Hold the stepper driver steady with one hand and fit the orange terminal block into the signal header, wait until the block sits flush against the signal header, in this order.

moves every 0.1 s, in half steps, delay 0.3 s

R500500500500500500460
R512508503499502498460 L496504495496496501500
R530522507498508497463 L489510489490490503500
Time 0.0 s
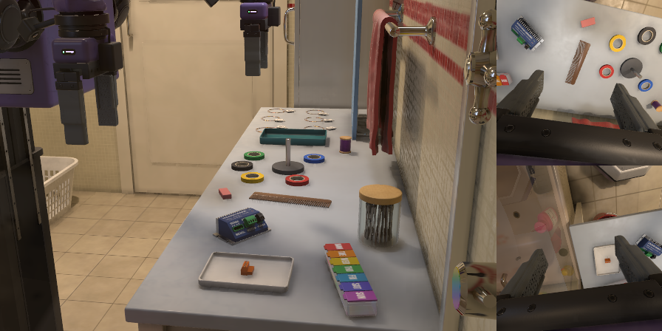C518 R447550440500600500516500599094e415445499 L506543533500600500516500599094e453453588

R555536513498514494500 L483516481485482507500
R573546519500520490500 L480520477479476509500
R584552527501526484500 L479522473476472511500
R584552534504530482500 L478524474474468512500
R582548538507534480500e535514480 L478524474474468515500
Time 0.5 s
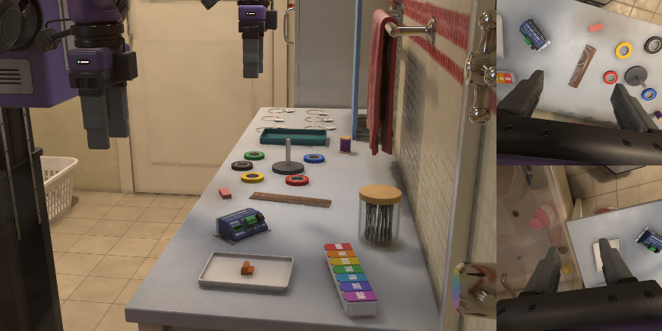C518 R456556442503600499524500597054e421446497 L503546530497600491506509599094e453453590

R575542538510534480500 L479522476474468515500
R568534536510536480500 L480522475475468517500
R560528535511536481500 L482522476478468517500
R556524533511536484500 L482524476477468520500
R550520529512536486500 L483522478477468520500
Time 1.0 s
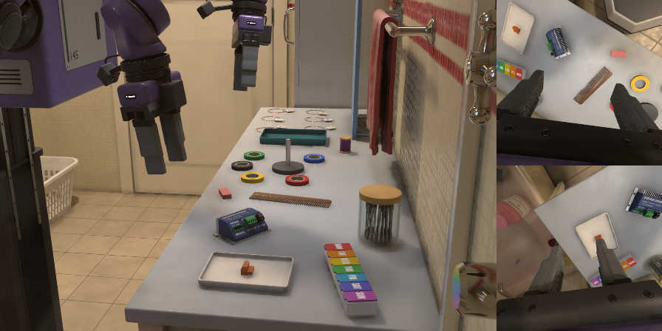C518 R473566449515599501545492589046e428449493 L499551525492595471482527595094e456454594

R546516527512536486500 L481524479480468520500
R542514525515536486500 L484524479480468520500
R537512522513536487500 L484526479481468522500
R535510519514536489500e509504483 L486526478483466521500
R532508518513536490500 L487526480486466521500
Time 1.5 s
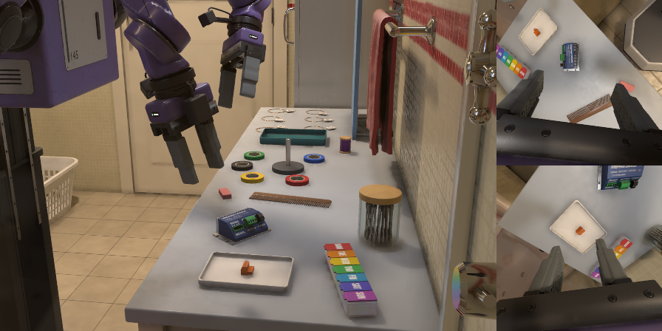C518 R486572457529596503569477568046e433451487 L494557519487586451450537579094e462459600

R531508517514536492500 L487526480486466521500
R528506514514536492500 L488528481486464521500
R526504510514536492500 L488528481487464520500
R522504509515536493500 L488530481489462519500
R520504510515536493500 L491528482491462517500
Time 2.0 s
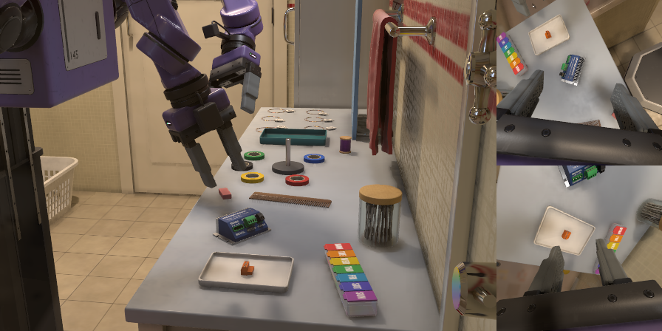C518 R493574461536593504583466545046e435452484 L491563515488578439427535559094e468464603

R519504508515538496500e505504486 L491530482491462517500
R518502507515538496500e505504491 L494530482491462515500
R515502506515536496500e505504494 L493530485491460515500
R514502505515536496500 L496530485490460513500
R511502501516536498500 L496530485490460510500
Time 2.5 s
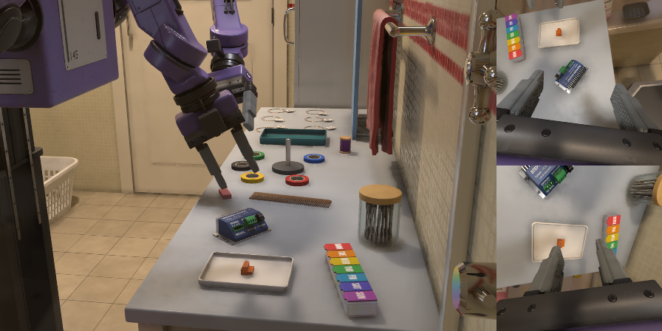C518 R498575463542591503590458511046e436453479 L489571510498571430407525528094e476474608

R510502503516536498500 L498530484490458510500
R508502501514536499500e503502498 L498528484489458509500
R507502502514538499500e507504515 L499530486489458509500
R506502501516536501500e508504517 L502530486488460507500
R504502502516536501500 L502530486486460505500e513590500
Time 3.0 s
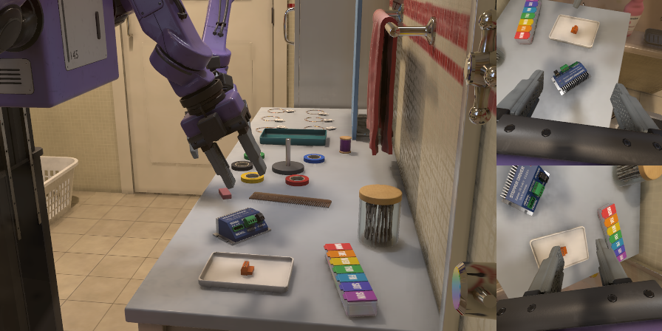C518 R501576464544590502588457482046e436454477 L488577506514567427402518497094e482488613

R503502500516536501500e502502499 L503530485484460505500e508586491
R502502499516536501500e503502508 L502530483482460503500
R502502499517536502500e504502512 L503532485481460502500
R500500500517536502500 L505534486481460502500
R498502501515534503500 L507534487481464502500
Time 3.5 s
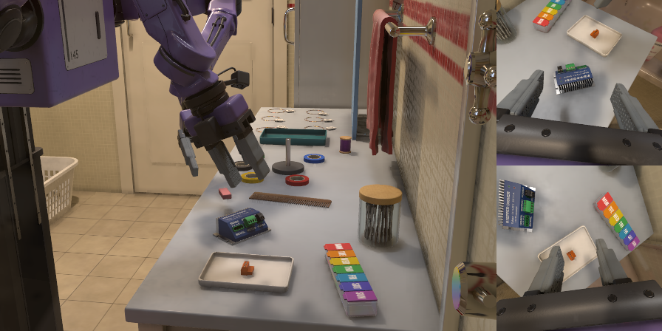C518 R502577464544590499578462451046e438455478 L489584503534560428407510464094e486509615

R498502501514530502500 L508534484483468501500
R497502500512526503500 L509534483487476500500
R497502500511522501500 L509538483
R497502500507516502500 L507530487
R498500501
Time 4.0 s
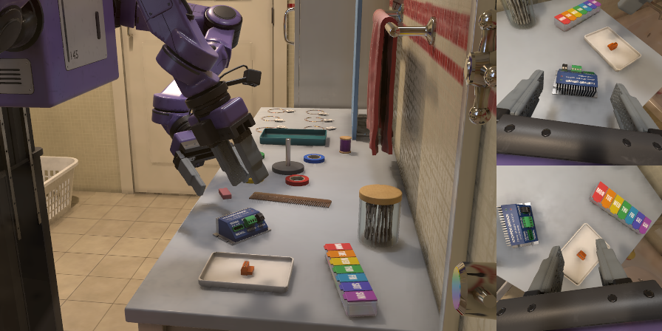C518 R502577464542591499561471426046e438455480 L491593499555551434423501436094e485530608

hold
hold
hold
hold
R499502498
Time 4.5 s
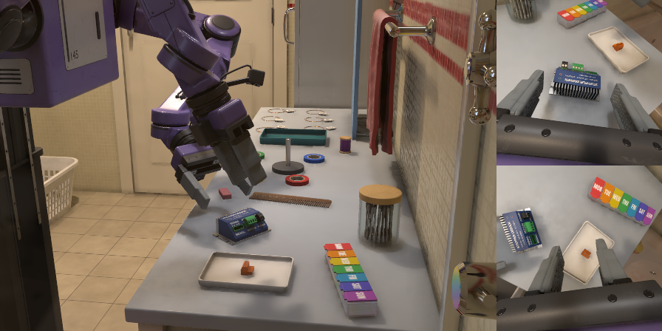C518 R502577464541591499556474421046e439455482 L491597498556550434424500435094e484533606

R495506494500502503500 L500500500
R486516485496506505500e507506500
R478524474492512509500e511510491
R470534465487516510500e514512482
R465540454483520511500e519516478
R460546445480522510500e522522476
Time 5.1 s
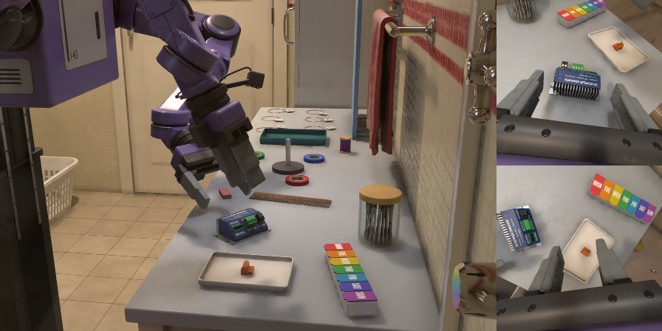C518 R500579462539592497554474420046e440456482 L491597498556550434424500435094e484533606

R461544436478526507500e524526472
R464544434474526500500e526530468
R472540434474526492500e526534465
R481536439477522483500e528538464
R493532448480520475500e526542462
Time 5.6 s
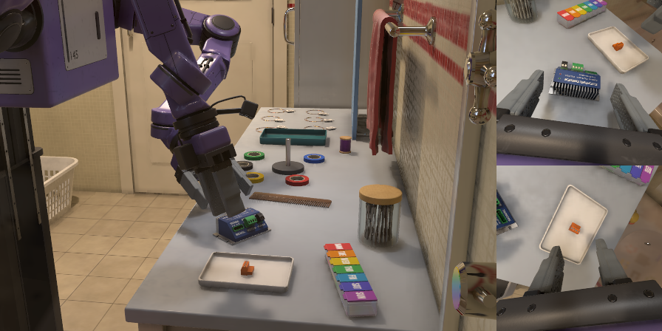C518 R492588452530593480544468416046e444460476 L491597497556550434424500435094e484533606

R502530460486518465500e527544459
R512526476494516456500e524548459
R517522492502512450500e521548459
R520518510514510446500e517550459
R518514524524508446500e515548461
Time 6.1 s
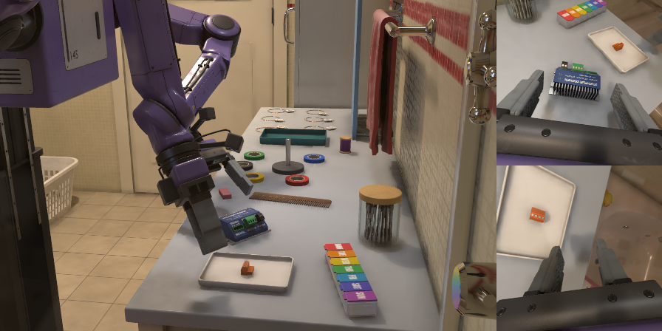C518 R489597437539582458520448417046e451471465 L491597497556550434424500435094e484533606

R517510535533506447500e512546463
R513508543538504451500e509546463
R509504544541502455500e507544470
R503500543542502460500e505538474
R501498540540502467500e503534478
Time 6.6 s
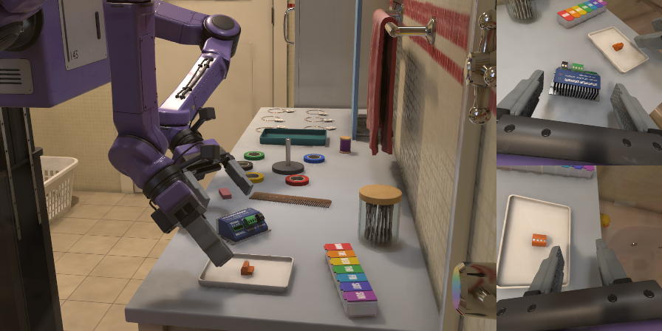C518 R493601440564567463494456410046e454480458 L492597497556550434424500435094e484533606

R497498535535502473500e503528480
R498496527528502481500e501520484
R496498518520500487500e501514492
R500498510512500493500
hold
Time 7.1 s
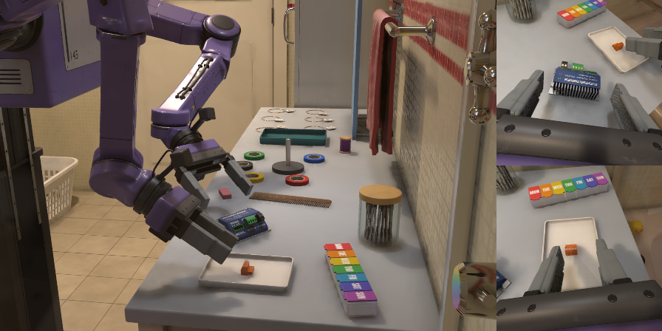C518 R493601450583552481483492402046e455489451 L491597497556550434424500435094e484533606

hold
hold
R509512498 L508516491
R518522497 L515532483
R525530496 L522544476
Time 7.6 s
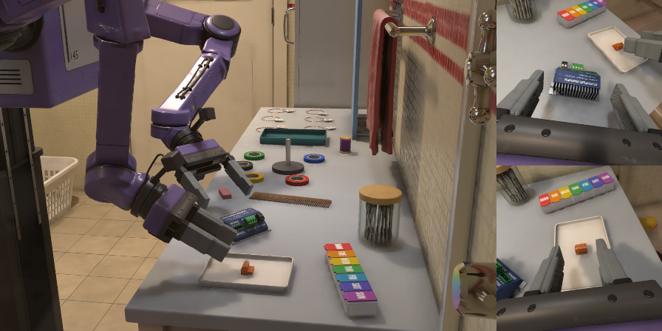C518 R493601452585550485482500402046e454490451 L491597497556550434424500435094e484533606

R525528496 L522542476
R520524497 L517534479
R513518497 L512524486
R506508498497500500500 L505514494
hold
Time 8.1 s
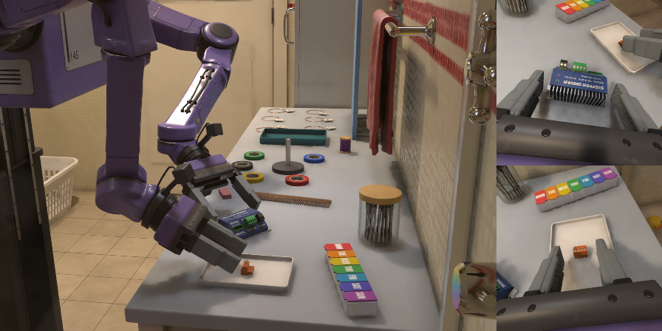C518 R498606451585550485482500402046e456495450 L496605493556550434424500435094e482538601

R500500500 L500500500
hold
hold
R500500500500500500460 L500500500500500500460
R500500500500500500460 L500500500500500500460
R500500500500500500468 L500500500500500500460
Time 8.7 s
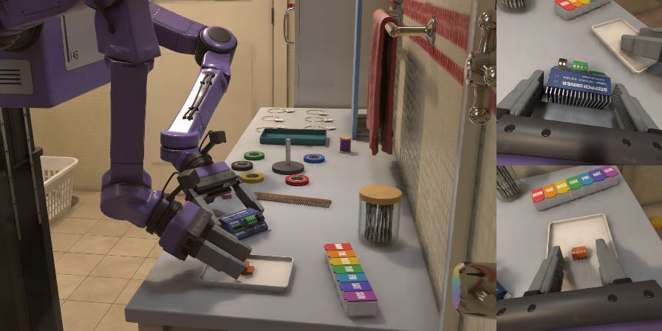C518 R499608451585550484482499402046e456497451 L497607492556550434424500435094e482539600

L500500500500500500490
R500488503 L500500500500500500490
R501470504 L500500500500500500490
R503456508496502505500e491448515
R506452511488502514500e490432530
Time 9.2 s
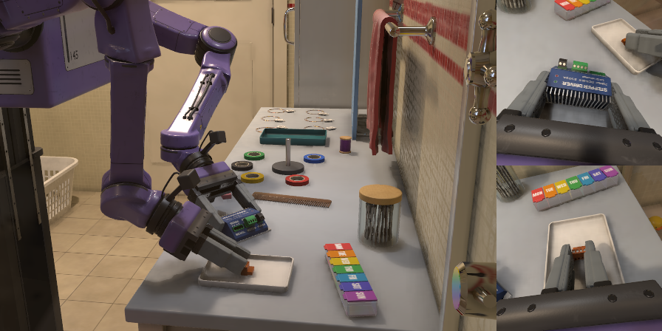C518 R499608451585550484482499402019e456497451 L497607492556550434424500435079e482539600

R508456514481502525500e491424547
R506462518479502531500
R505470519478502534500
R505476524479498539500
R505480524482492539500
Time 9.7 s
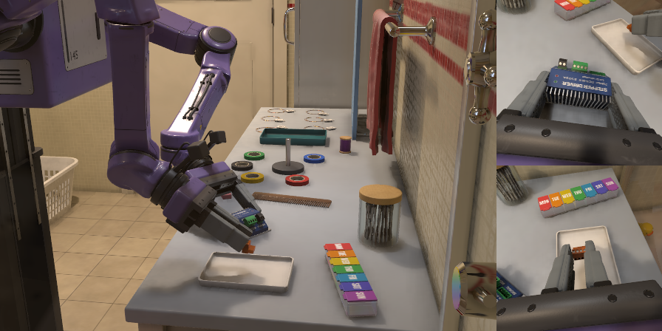C518 R500598453580557479482489402019e455485455 L497607492556550434424500435079e482539600

R507484525486488538500
R505488526491482537500
R505492526492478536500
R503494523493474533500
R503496520493470530500
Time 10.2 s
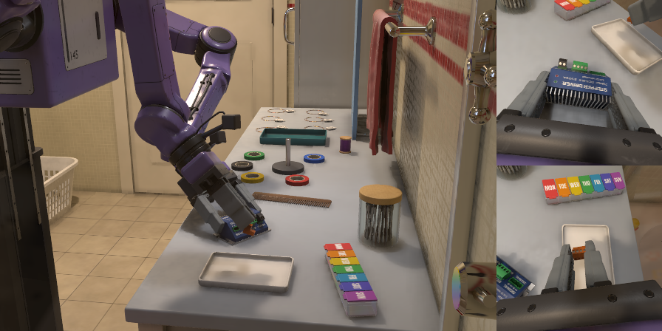C518 R501593459559576474496471404019e451469472 L497607492556550434424500435079e481539600

R501498517495468529500
R501500517495466526500
R499500516497464525500
R499500516495464524500
R499500516497464522500
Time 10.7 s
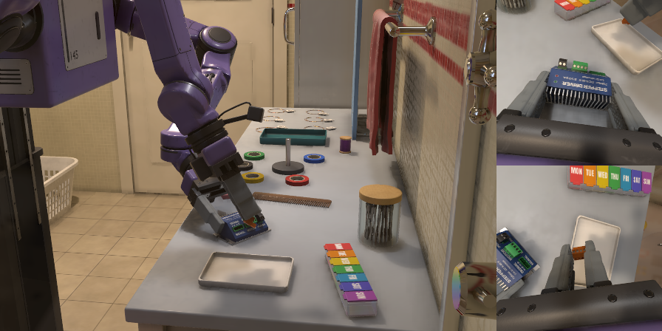C518 R502592464545587481523468408019e449465480 L497607492556550434424500435079e482539600

R499500516496462521500
R500502513497462520500
R499502511498460517500
R499502511498462517500
R497502512499460516500
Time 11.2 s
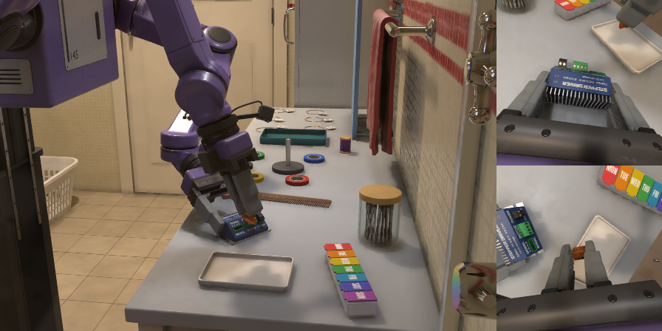C518 R502592467533594490555473421019e449465482 L497607492556550434424500435079e482539600

R500502513499460516500
R499502511499460516500
R499502511501460514500e502506470
R497502512500458513500e502508466
R499502511501458512500e502510466
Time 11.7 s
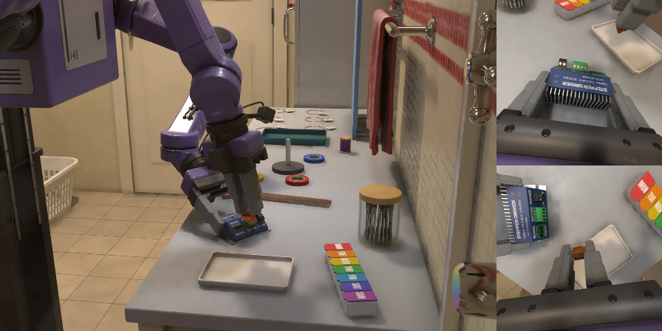C518 R502593470521598498582482446019e449466478 L497607492556550434424500435079e482539600

R497502510501460512500e502512470
R497502510503460510500e502512470
R497502510503458510500
R497504510505458509500
R497504510505458509500
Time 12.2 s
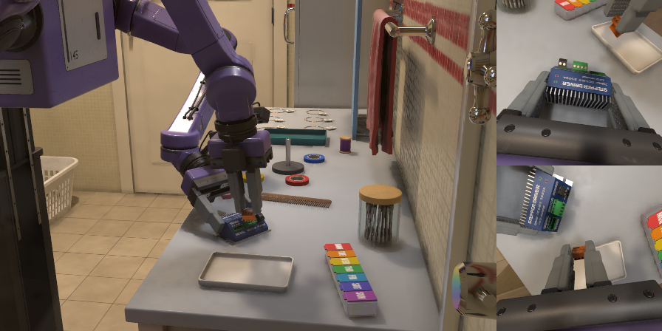C518 R501593473511599504596490473019e450467472 L497607492556550434424500435079e482539600

R496504511506460508500
R496504511506458508500
R496504511506458508500
R497504510508458507500
R496504511508458507500
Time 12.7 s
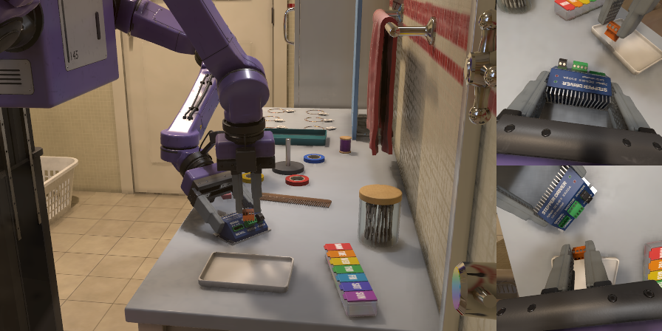C518 R500594475502599510600498506019e450471465 L497607492556550434424500435079e482539600

R496506511509460505500
R496506511509460505500
R495508509510460507500
R496508511509460505500
R495508509511464504500
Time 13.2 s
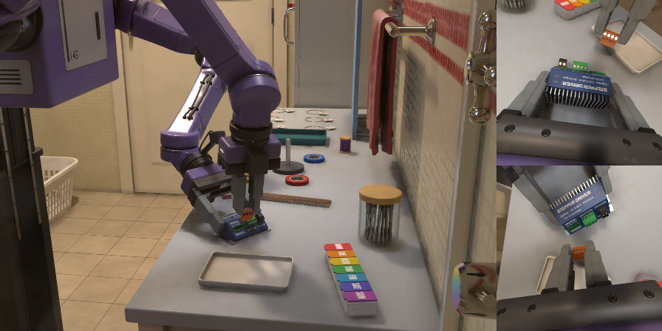C518 R499595478491598516590501543019e451477458 L497607492556550434424500435079e482539600

R494512512508474501500e504522482
R489518516506484501500e507520490
R491520515e507514500
R495512509
hold
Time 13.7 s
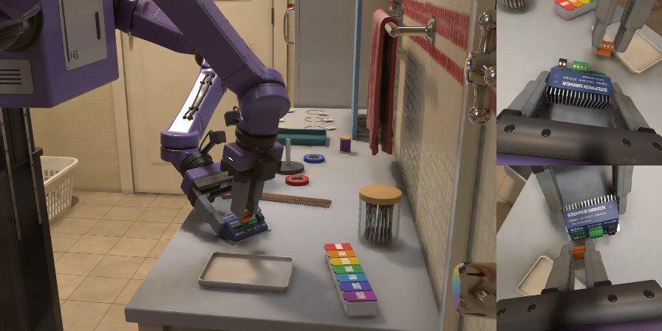C518 R498598480484597519577500564019e453482454 L497607492556550434424500435079e481539600

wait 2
R497504502
R496508505500500503500
R495508506
R498506507
R496506505
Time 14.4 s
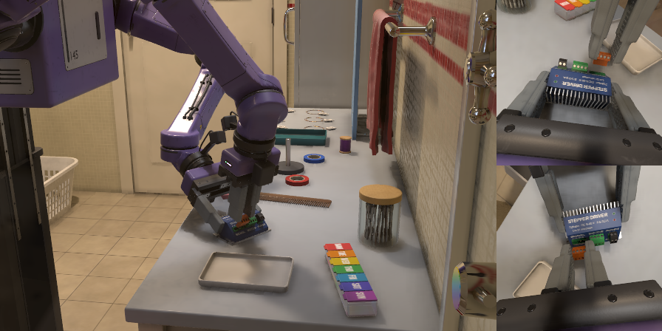C518 R497600482484597519576500565019e454484454 L497607492556550434424500435079e482539600

R495506504
R495506504
R495506504
R495508504
R495510504
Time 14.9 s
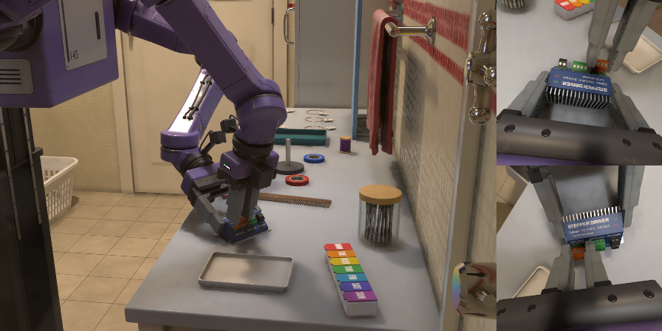C518 R496602483483597519576501565019e454484455 L497607492556550434424500435079e482539600

R495510504
hold
hold
hold
R497508502500500500515
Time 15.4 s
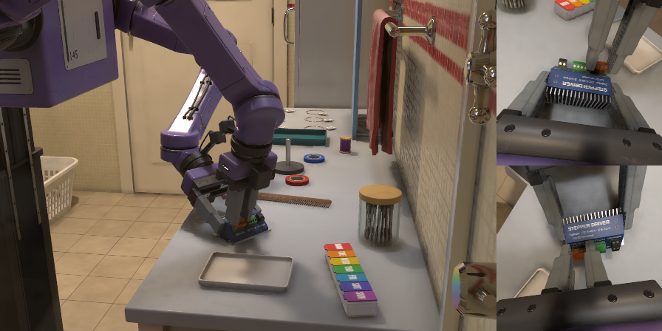C518 R496602483483597519576501565019e455484455 L497607492556550434424500435079e481539600

R497508502500500500509
hold
hold
R504502495
R511496484
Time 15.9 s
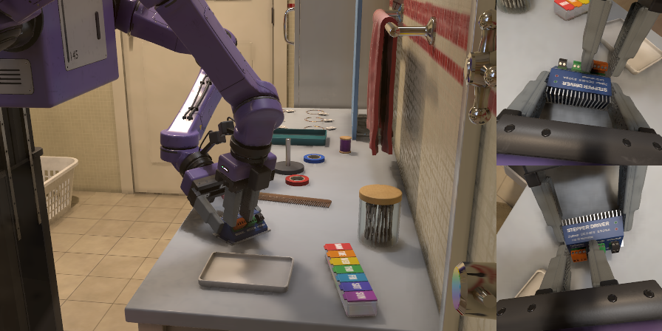C518 R495603484483597519576500565028e455484456 L496607492556550434424500435079e482539600

R520498474
R527502469501500502500
R524506472
hold
R504502495
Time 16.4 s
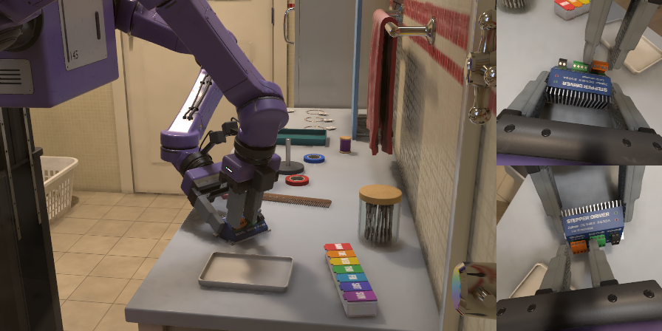C518 R498603480483597519576501565028e455486454 L497607492556550434424500435079e481539600

hold
hold
R500500500500500500472
hold
hold
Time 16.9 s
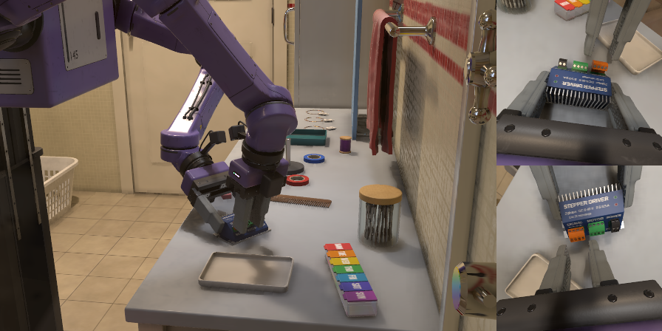C518 R500603478482596520576501565028e455488453 L497607492556550434424500435079e481539600

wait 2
R498504504
R496508505
R493512508
R493512508
R490514510
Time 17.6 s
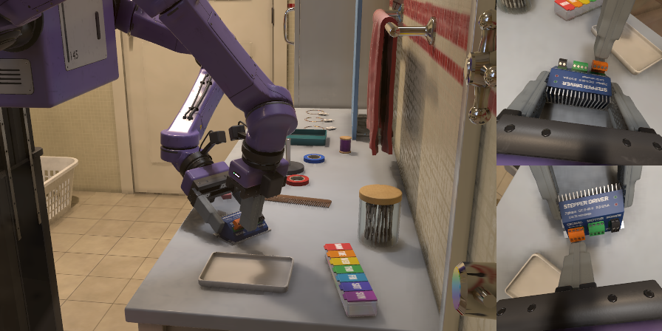C518 R500603478482596520576501565000e455488453 L497607492556550434424500435079e482539600

R489518511
R489520511
R487522513
R487522515
hold
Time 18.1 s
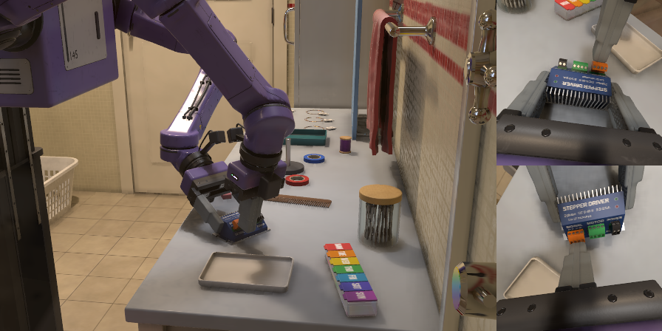C518 R499605479483597519576500565000e456488454 L496607492556550434424500435079e482539600

R489518511
hold
hold
R497508502
R502496496
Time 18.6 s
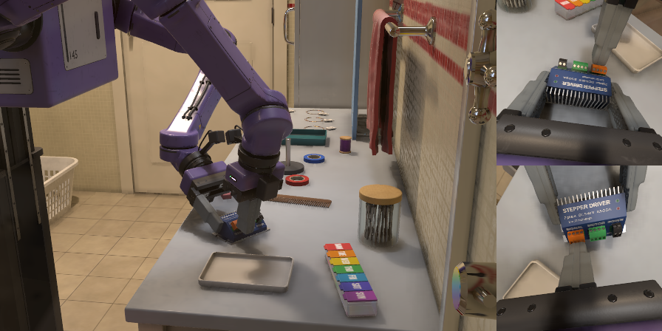C518 R499606480483597519576500565000e456488454 L496607492556550434424500435079e482539600

R510480487
R517460479
R520436480e481472485
R513422485
R510422490
R504436495
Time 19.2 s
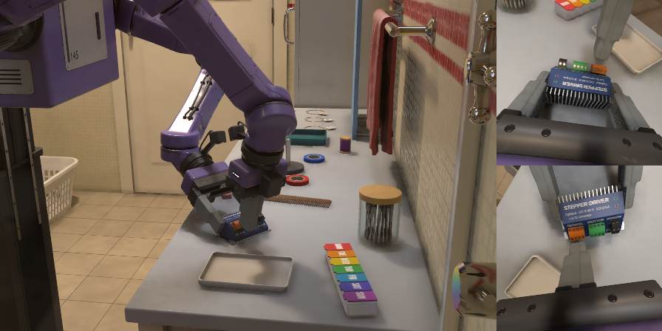C518 R500602478482596520576501565000e455487454 L497607492556550434424500435079e482539600

R502462499
R502484499
hold
hold
hold
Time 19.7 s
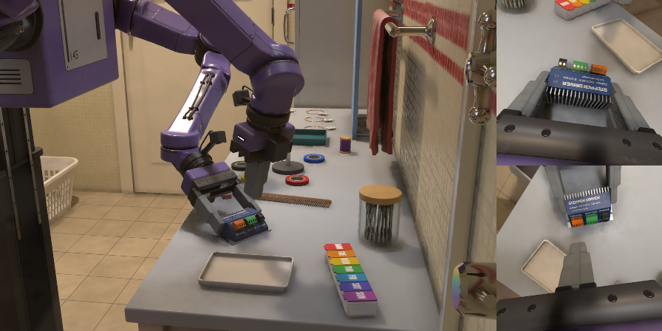C518 R502587475483597520576500565000e450479452 L497607492556550434424500435079e481539600

R498500501500500500540 L500500500500500500515
R500500500500500500540
R500500500500500500535
hold
L497496502
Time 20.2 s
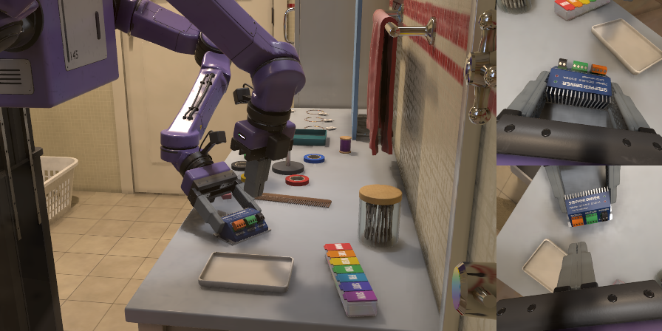C518 R502587475482596520576501565030e450479452 L497607492556550434424500435093e482539600

L488480514
L476460528
L468442540
L461432545
L465434540
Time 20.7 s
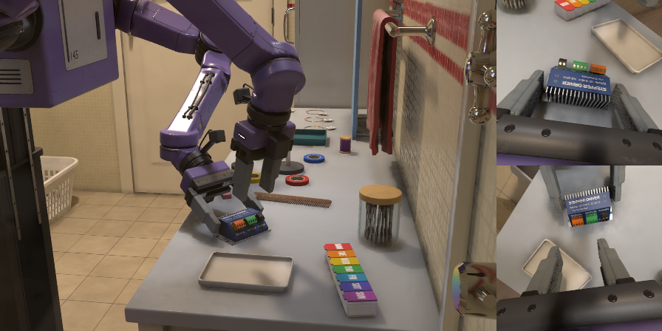C518 R503587475482596520576501565050e450479452 L496606492556550434424500435094e482539601

L472446532
L483468518
L493486508
hold
hold
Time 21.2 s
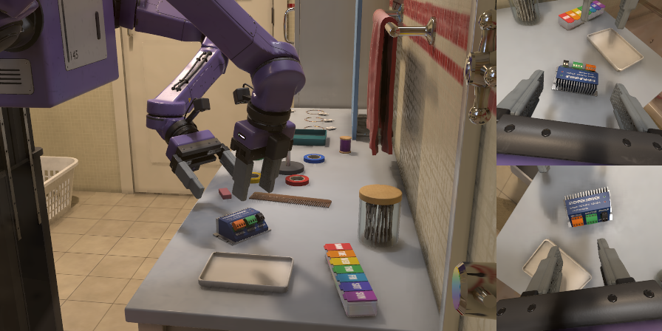C518 R503587475482596520576501565050e450479452 L488592501556550434424500435094e485529609

hold
hold
hold
hold
hold
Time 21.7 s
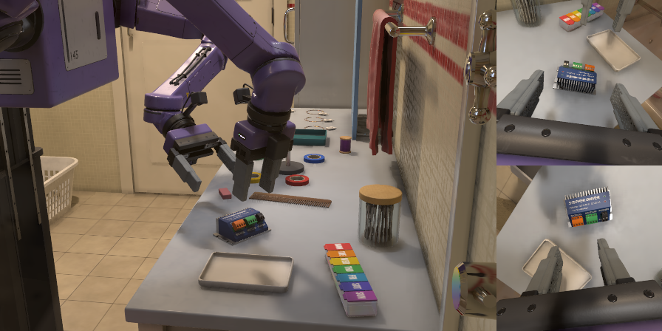C518 R503587475482596520576501565050e450479452 L487590502556550434424500435094e485528610

hold
hold
hold
hold
hold
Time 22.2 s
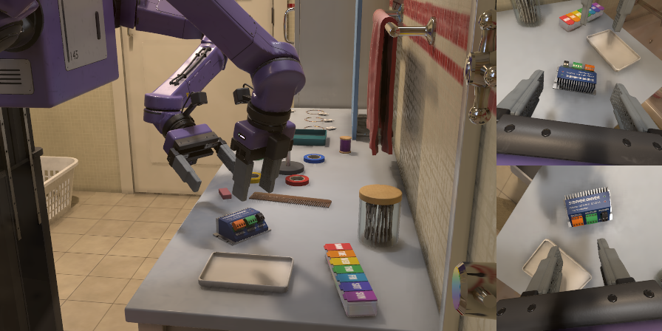C518 R503587475482596520576501565050e450479452 L487590502556550434424500435094e485528610

hold
hold
hold
hold
hold
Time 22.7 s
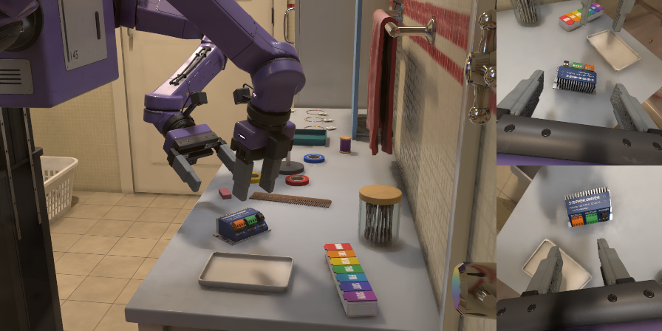C518 R503587475482596520576501565050e450479452 L487590502556550434424500435094e485528610

done
